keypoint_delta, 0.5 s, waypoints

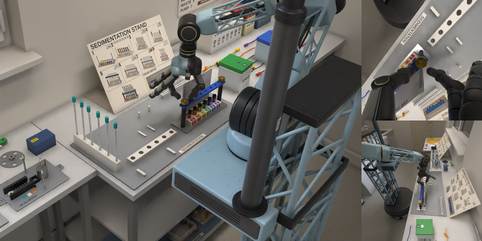R 73 1015 1498, 0 100 -1, -100 0 2, 28, tips 0 -29 176, 30 122 160, 0 22 177, -30 125 157. Camera 1952, 4 60 80, 100 -6 0

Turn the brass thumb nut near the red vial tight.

R493500473505500502496500502t500500500i500504496m500504501r500500500
